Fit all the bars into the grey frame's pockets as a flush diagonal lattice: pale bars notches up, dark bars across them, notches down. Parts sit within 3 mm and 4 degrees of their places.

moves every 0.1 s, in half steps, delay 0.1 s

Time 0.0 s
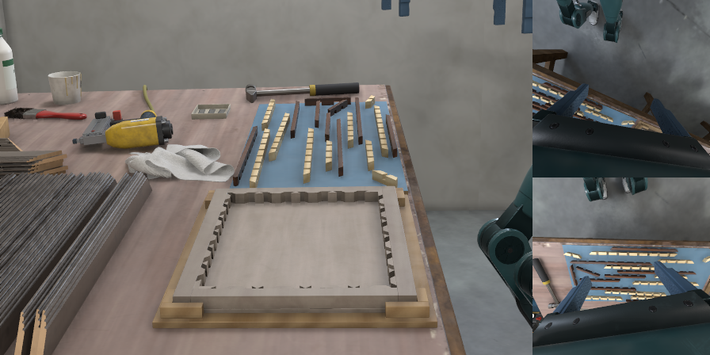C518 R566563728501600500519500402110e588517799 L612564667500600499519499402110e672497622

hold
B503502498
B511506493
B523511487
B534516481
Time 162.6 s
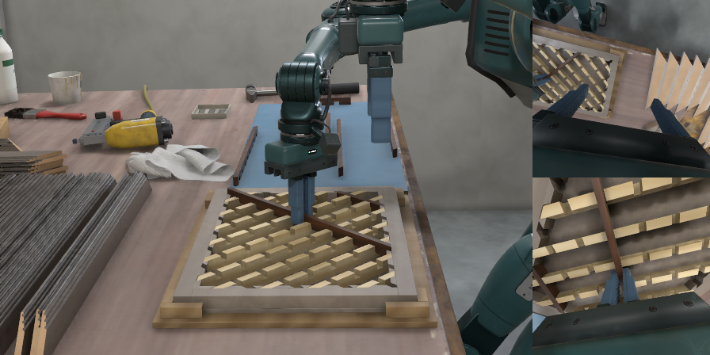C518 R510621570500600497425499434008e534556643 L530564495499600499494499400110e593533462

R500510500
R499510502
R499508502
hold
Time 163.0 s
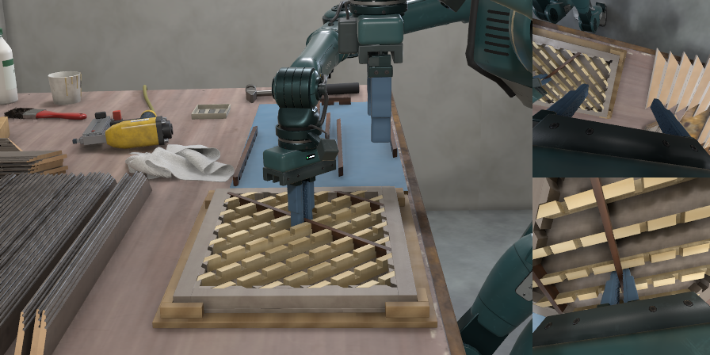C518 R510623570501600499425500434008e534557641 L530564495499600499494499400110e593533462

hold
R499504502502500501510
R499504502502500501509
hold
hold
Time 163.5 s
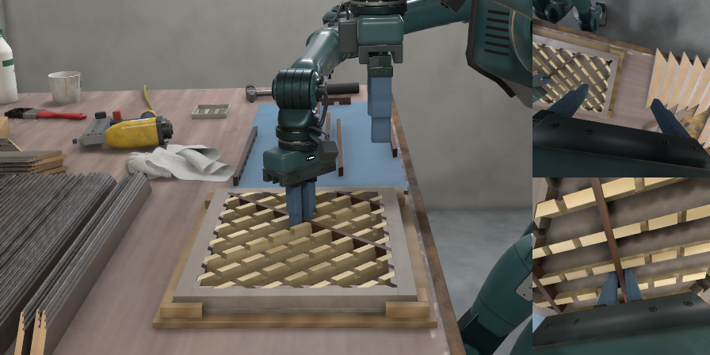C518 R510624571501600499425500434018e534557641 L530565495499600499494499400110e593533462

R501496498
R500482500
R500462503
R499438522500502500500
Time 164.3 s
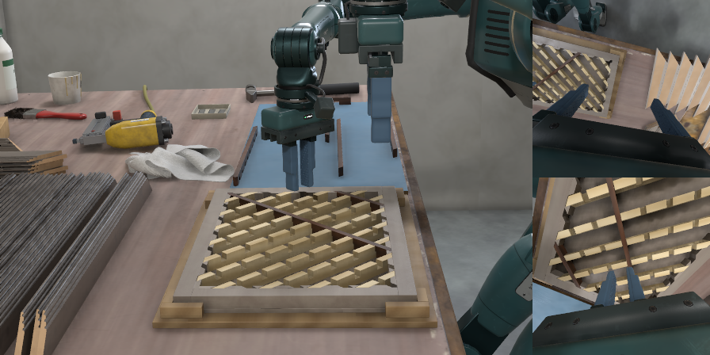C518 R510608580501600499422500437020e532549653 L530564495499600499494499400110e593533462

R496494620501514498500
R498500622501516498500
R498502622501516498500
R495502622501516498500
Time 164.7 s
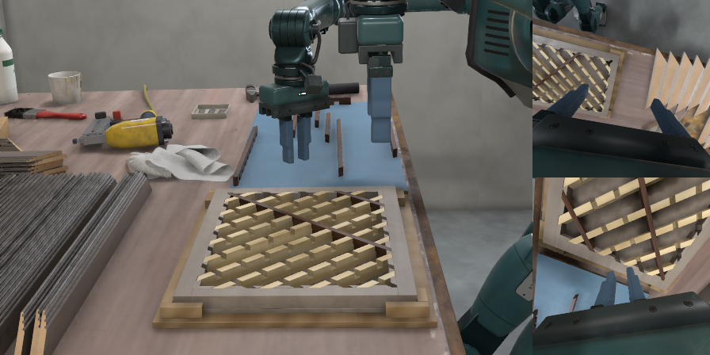C518 R509606606500600499416500446020e536548677 L530564495499600499494499400110e593533462

R496502620501516498500
R496502620500516500500
R498502622500516500500
R498500622503516500500
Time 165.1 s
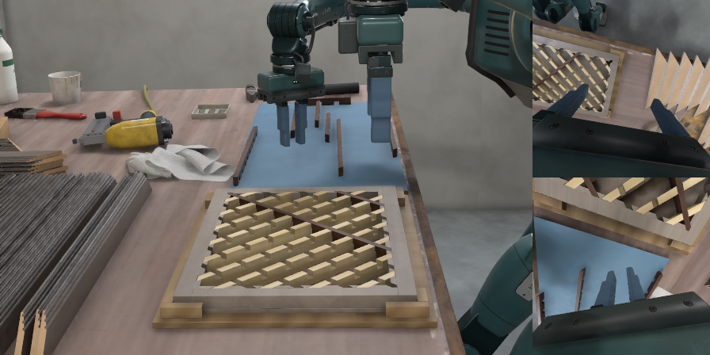C518 R508606632500600498410500457020e546548698 L530564495499600499494499400110e593533462

R496500620503514500500
R496500620501514498500
R496500620500516500500
R496500620500516500500
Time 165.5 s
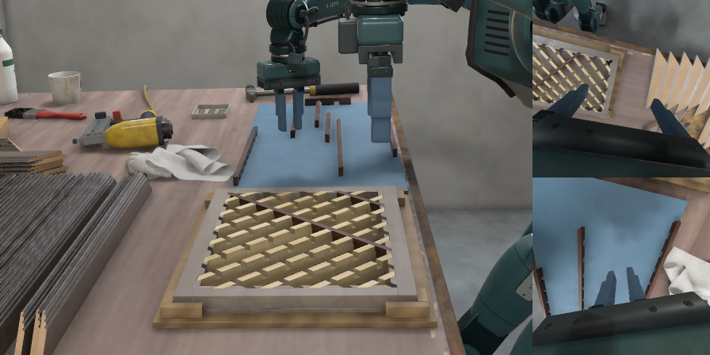C518 R507606659501600499406500467020e560547713 L530564495499600499494499400110e593533462

R496500620500516500500e555490537
R496500620501516498500
R496500620503516500500
R498502619502516501500
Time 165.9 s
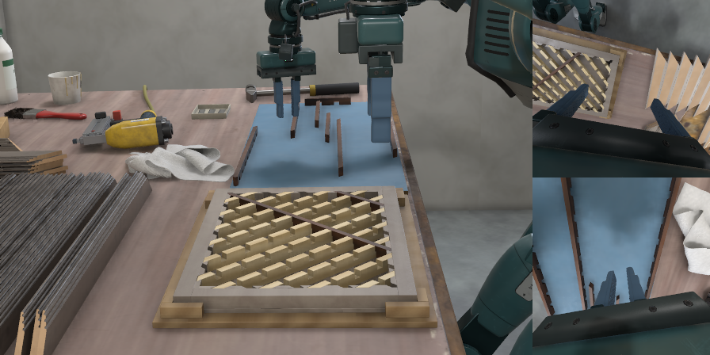C518 R506606685500600499402500479020e572546721 L530564495499600499494499400110e593533462

R496500620500516500500
R496500620500514500500
R498500619502514501500
R498500619503516500500
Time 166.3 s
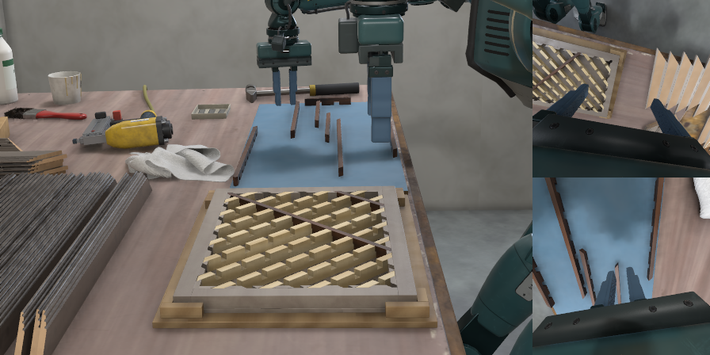C518 R505606712500600499400500490020e579546724 L530564495499600499494499400110e593533462

R498500619501516498500
R496502608500514500500
R497504590502512501500
R498506562502508501500
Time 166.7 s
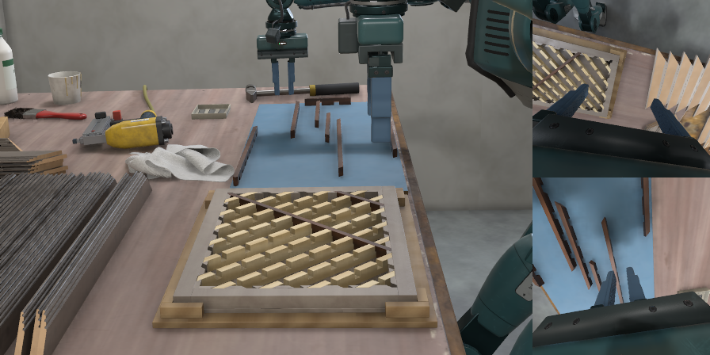C518 R504606737501600499400501502020e578546724 L530564495499600499494499400110e593533462

R498508536
R496514515503502500500
R498520503
R499520502
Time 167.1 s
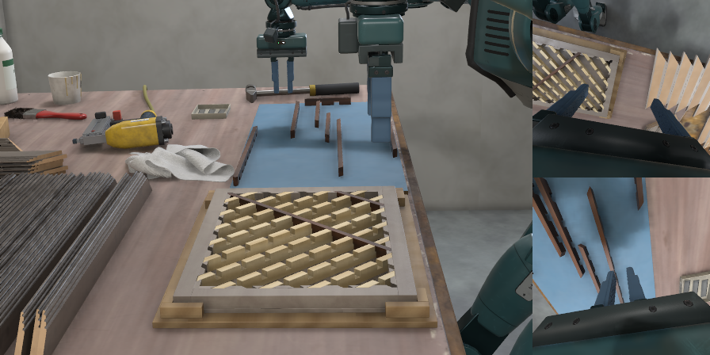C518 R504608746500600499400500506020e575547722 L530564495499600499494499400110e593533462

R500514500
R500508500
R500504500
R500504500
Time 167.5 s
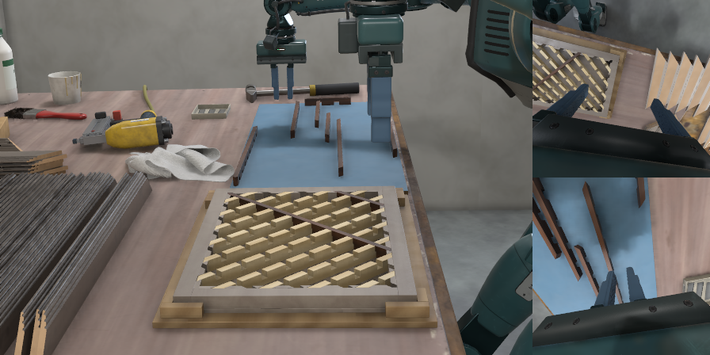C518 R504612747500600500400500506020e574549722 L530564495499600499494499400110e593533462

hold
hold
hold
hold
R520506497
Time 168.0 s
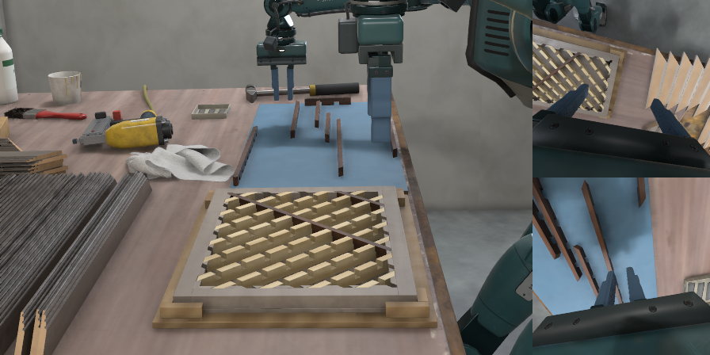C518 R504612747500600500400500506020e574549722 L530564495499600499494499400110e593533462

R535516497499500502500e540494520
R533528500
R518536499
R510544497
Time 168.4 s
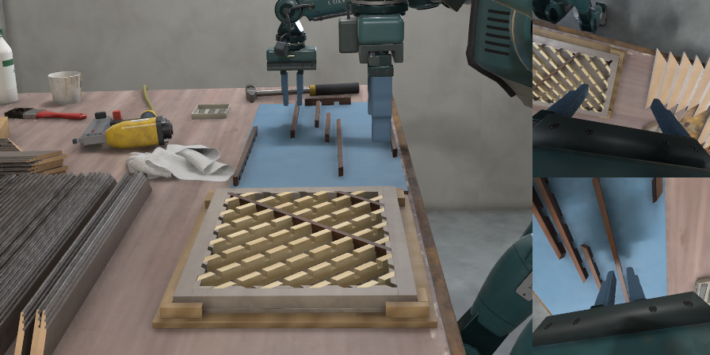C518 R510617746500600500400500506020e581548725 L530564495499600499494499400110e593533462

R503542500
R500530500
R500518500
R500508500
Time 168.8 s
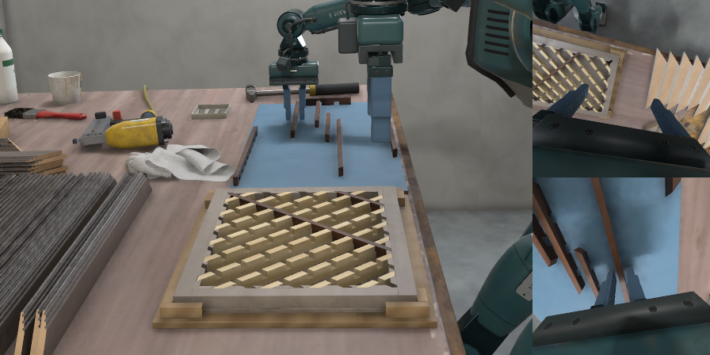C518 R510624746500600499400500506020e580551724 L530564495499600499494499400110e593533462

hold
hold
R500500500500500500480
hold
hold
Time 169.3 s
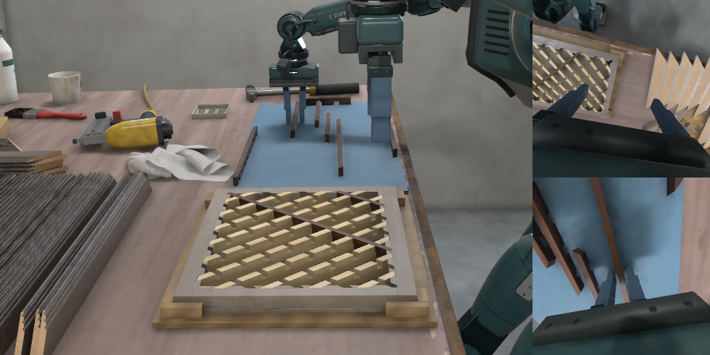C518 R511625746500600499400500506016e580551724 L530564495499600499494499400110e593533462

hold
hold
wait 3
R500482500
R500460497
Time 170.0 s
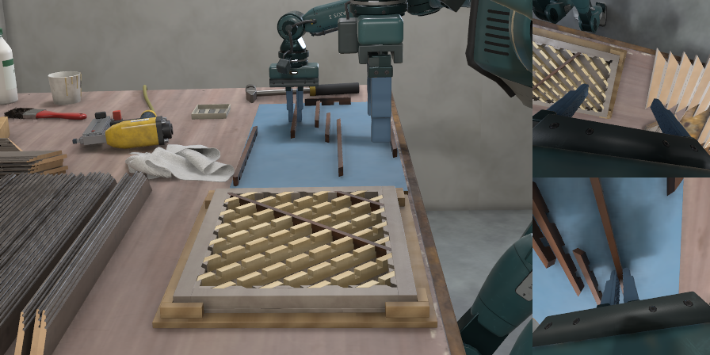C518 R511625746500600499400500506008e580551724 L530564495499600499494499400110e593533462

R500434480500498500500
R502420454500494500500
R502436418499490502500
R502464391500486503500
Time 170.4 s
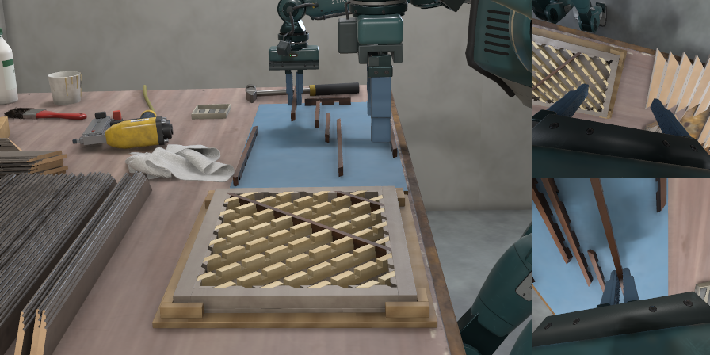C518 R511612741499600500400499504008e584547726 L530564495499600499494499400110e593533462

R504486380500484503500
R504496375498482503500
R504500372498482503500
R504502372498484503500e479496494
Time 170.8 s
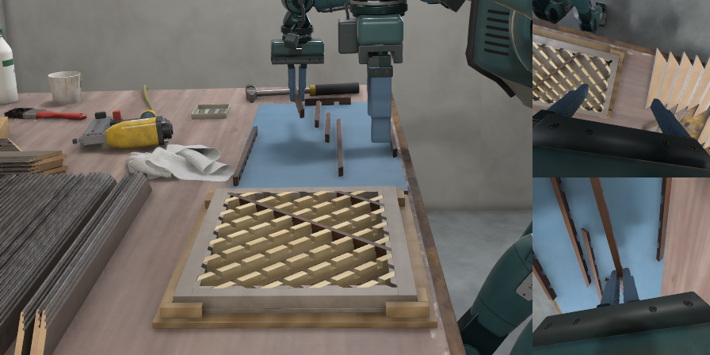C518 R512607716497600500400497493008e588546727 L530564495499600499494499400110e593533462

R504502372498484503500
R503500374498482503500
R503502374498482503500
R503500374499484504500
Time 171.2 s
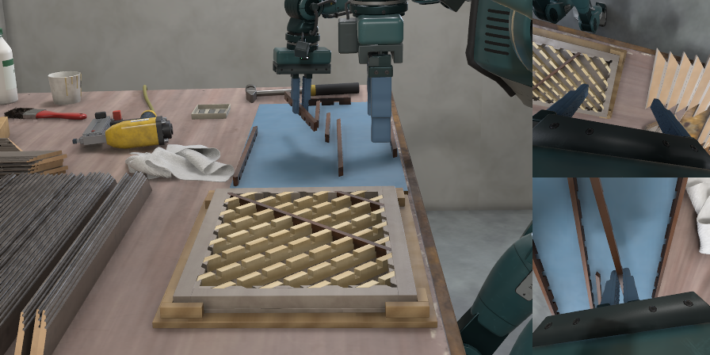C518 R513607688494600498402494480008e582546725 L530564495499600499494499400110e593533462

R504500372499484504500
R503500374498482503500e430502460
R503500374498482503500e428498456
R504500375498484503500
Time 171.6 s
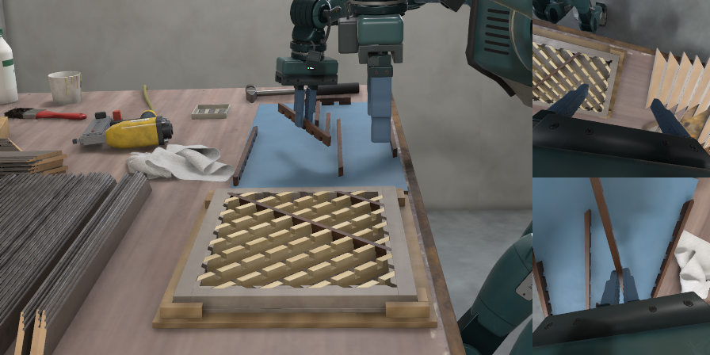C518 R514607661492600497406491468008e568548719 L530564495499600499494499400110e593533462

R506500374498484503500
R504498372498482503500
R504500375498482503500
R504500375498484503500
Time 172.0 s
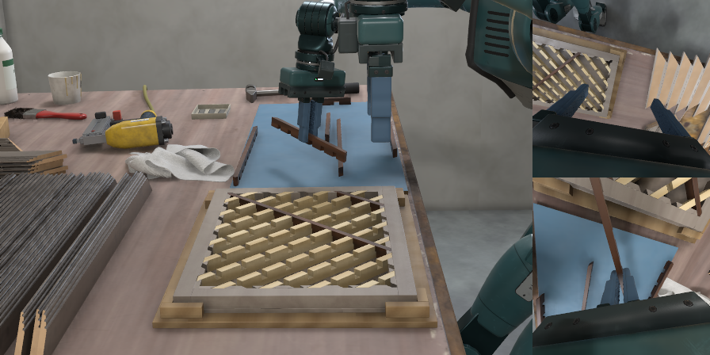C518 R515607633490599495411489456008e552549705 L530564495499600499494499400110e593533462

R504500372498484503500
R504498372496484505500
R504500375496484505500
R505502378498484503500
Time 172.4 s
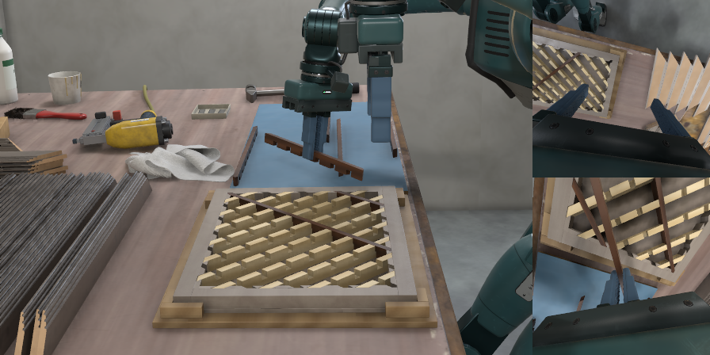C518 R516607606489599492417486445008e538550684 L530564495499600499494499400110e593533462

R505506388498484503500
R504510405498486503500
R502516438498492503500
R500518467499496502500
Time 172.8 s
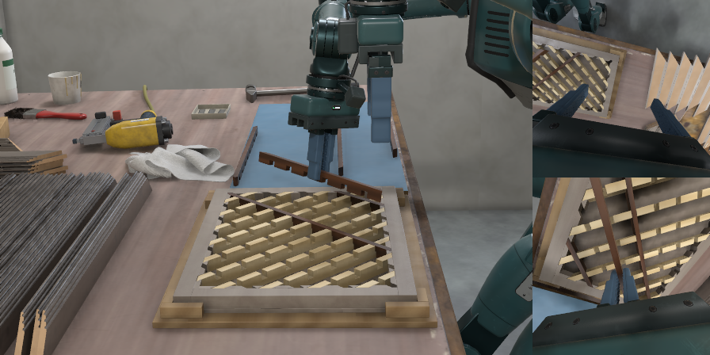C518 R517608581488599489424484437008e533552662 L530564495499600499494499400110e593533462

R500520487
R500522497
R499520502
R499514502
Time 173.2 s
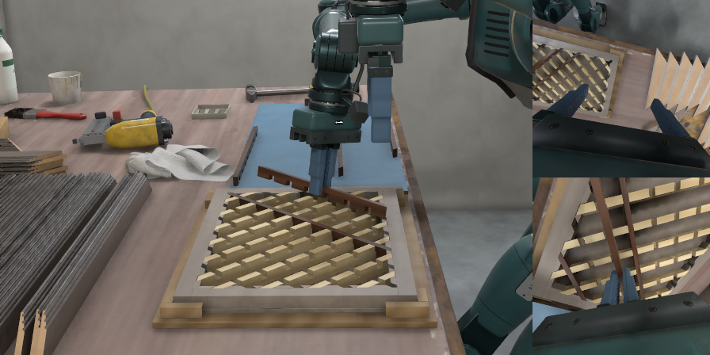C518 R517613577487599489426483435008e533554658 L530564495499600499494499400110e593533462

R500508503
R502504501
R500502500
hold
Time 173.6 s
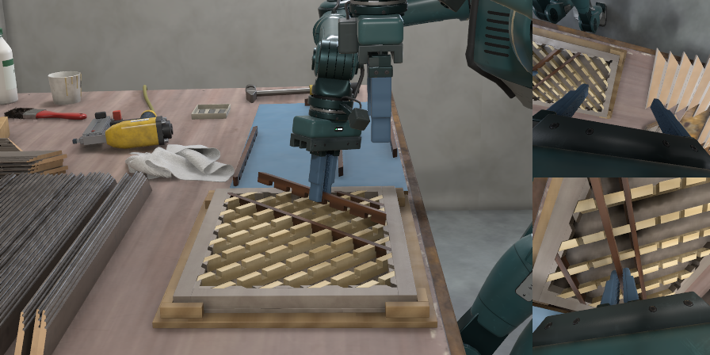C518 R517615577487599489426483435008e533555658 L530564495499600499494499400110e593533462

hold
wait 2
R503514500498498499500
R504526501
R502524501
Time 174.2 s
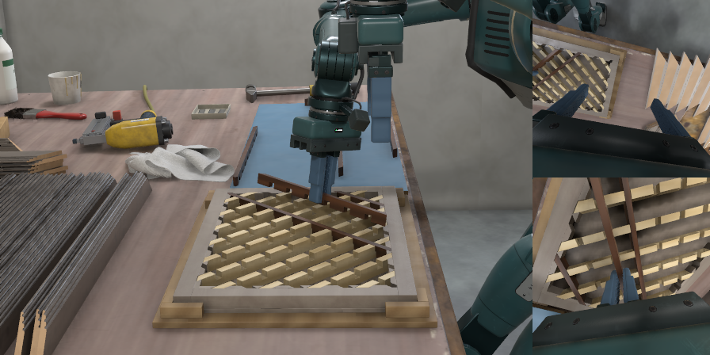C518 R518616577488599488426483435008e533556658 L530564495499600499494499400110e593533462

R500516500
R502508501
R505510504
R506510505504500495500
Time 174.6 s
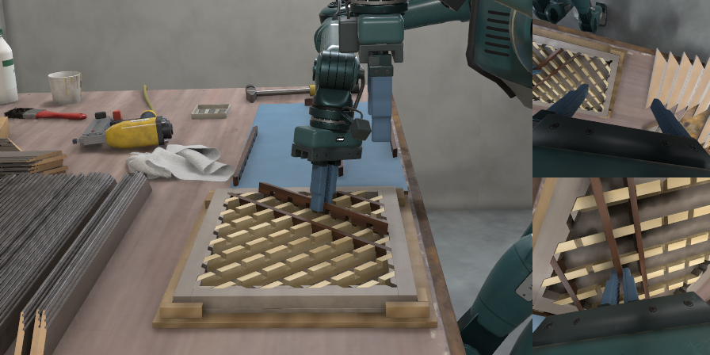C518 R518619577487598487426482435008e533558658 L530564495499600499494499400110e593533462

R508512506506500492500
R504506505508500489500
R502506504512498487500
R500508503514498485500
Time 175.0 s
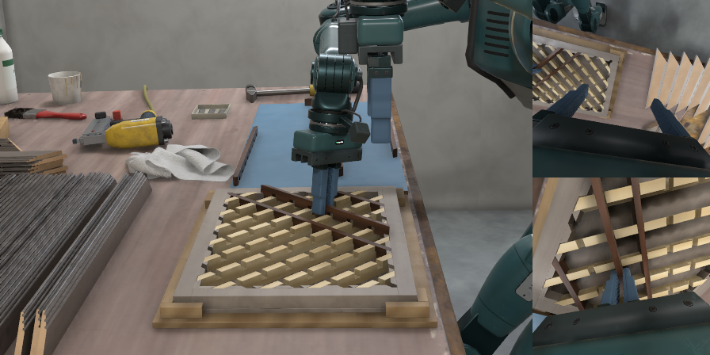C518 R518620577492599490425488435008e533558657 L530565495499600499494499400110e593533462

R499508502514500485500
R502508501
R502508501
R500510500
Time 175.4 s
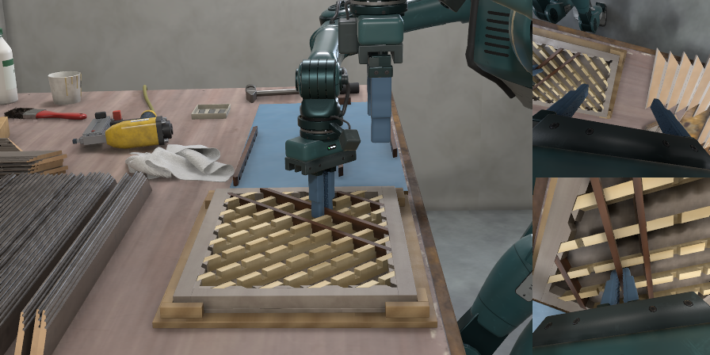C518 R518622577501600499425500434008e533558651 L530564495499600499494499400110e593533462

R499512502
hold
hold
R500504500501498498510
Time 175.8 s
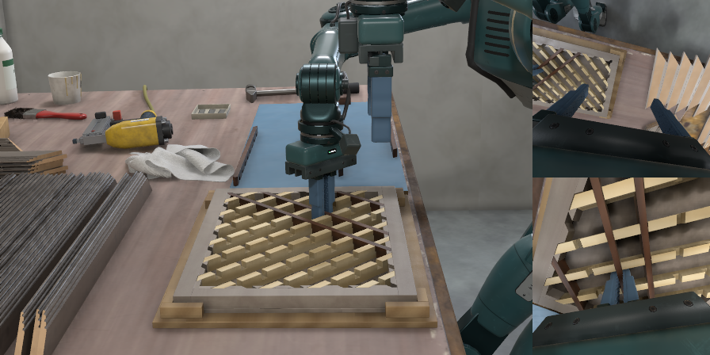C518 R518623577501600499425500434008e533559651 L530564495499600499494499400110e593533462

R500504500501498498509
R500502500500500500500
hold
R500490500
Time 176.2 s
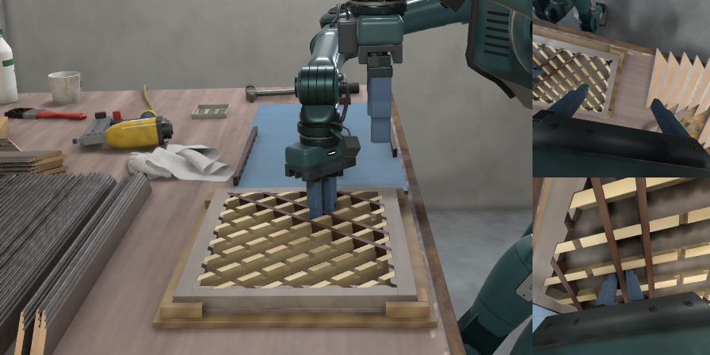C518 R518624578501600499425501433017e533559651 L530564495499600499494499400110e593533462

R500472500
R500446507
R500418520500502500503
R499412544500508500500
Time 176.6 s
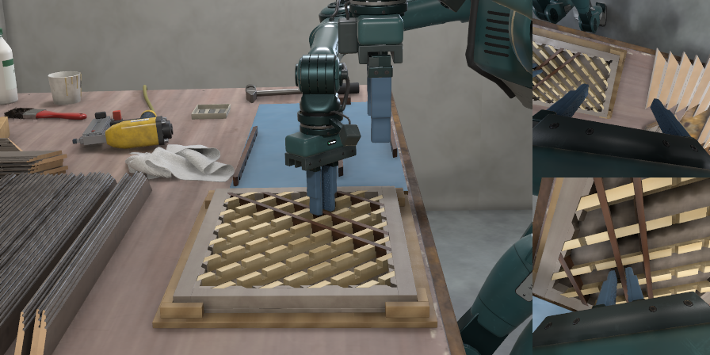C518 R518618578501600499425500434017e533556652 L530564495499600499494499400110e593533462

R499430577500512500500
R500456603500514500500
R497478616500516500500
R499492620501518498500
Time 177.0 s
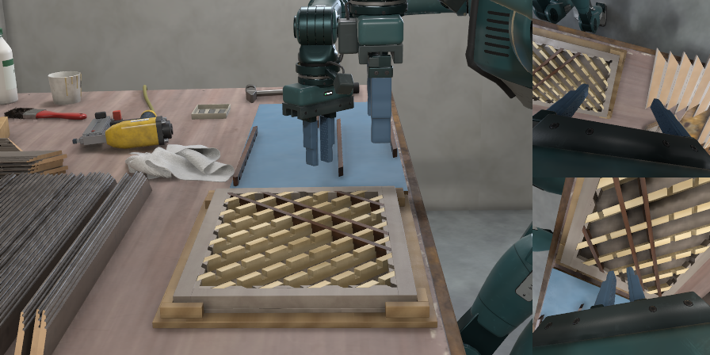C518 R518602593500600499420500439020e533548668 L530564495499600499494499400110e593533462

R498500622501518498500
R498502622501516498500
R498502622501516498500
R499502620500518500500
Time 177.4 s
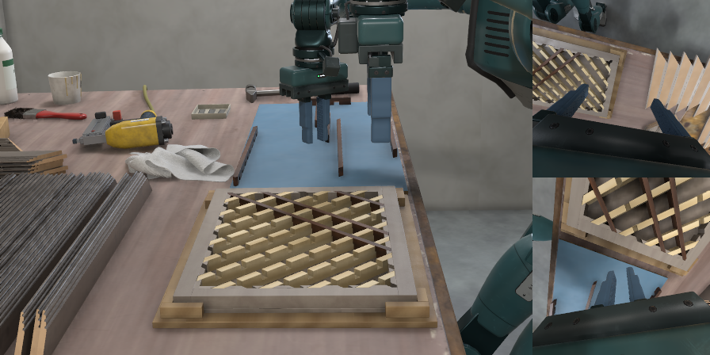C518 R517601620500600499413500450020e542548691 L530564495499600499494499400110e593533462

R499502620500518500500e570488586
R499500620501516498500e572488574
R498500622503516500500
R498502622503518500500
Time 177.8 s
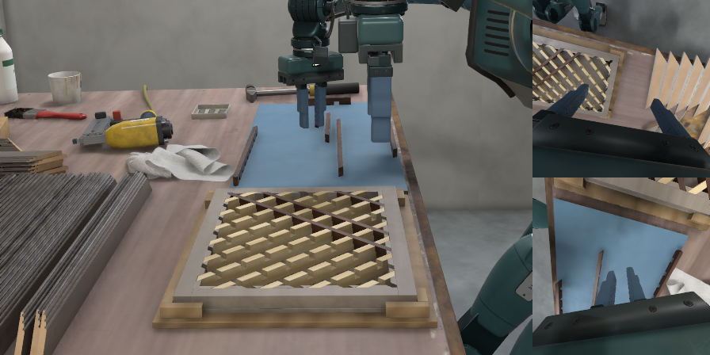C518 R517601646500600498408500462020e557546710 L530564495499600499494499400110e593533462

R499500620500518500500
R499500620500516500500
R499500620503516500500
R499500620503518500500
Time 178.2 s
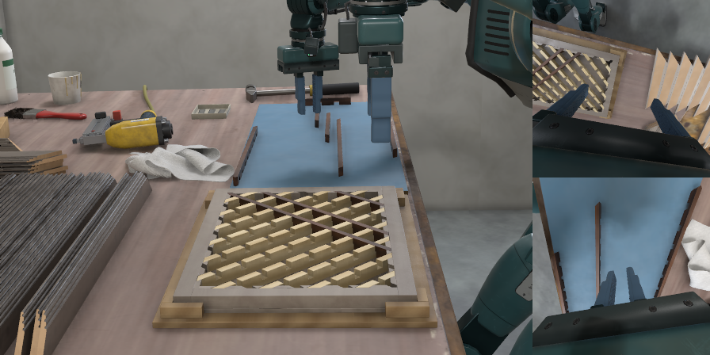C518 R517602672500600499403500474020e574546722 L530564495499600499494499400110e593533462

R499500620500518500500
R499500620500516500500
R499500620500516500500
R498500619500518500500
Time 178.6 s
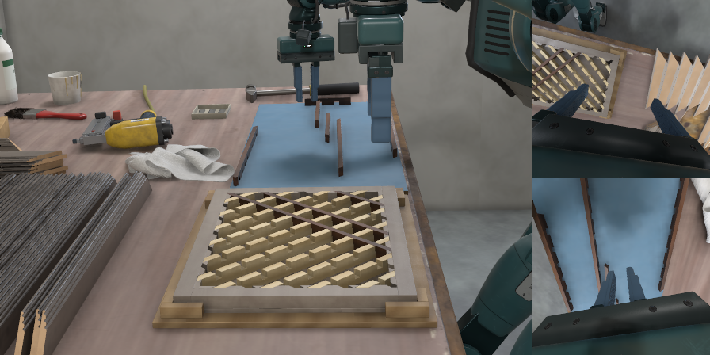C518 R516602699500600499401500487020e586546727 L530564495499600499494499400110e593533462

R498500619503518500500
R500502613503516500500
R499502600502514501500e505492504
R499500577502512501500
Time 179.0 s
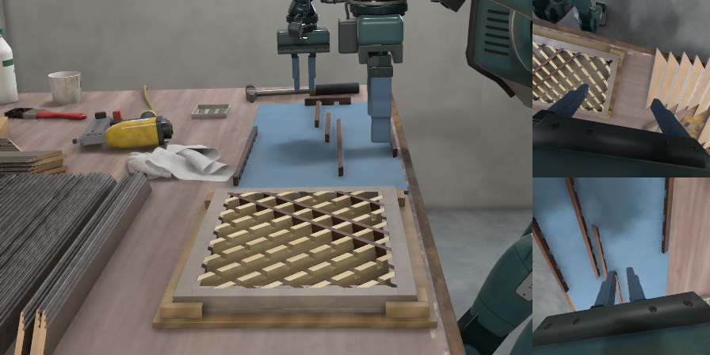C518 R516602724500600499400500500020e591545728 L530564495499600499494499400110e593533462

R498498552
R499500527501502498500
R498500509500502500500
hold
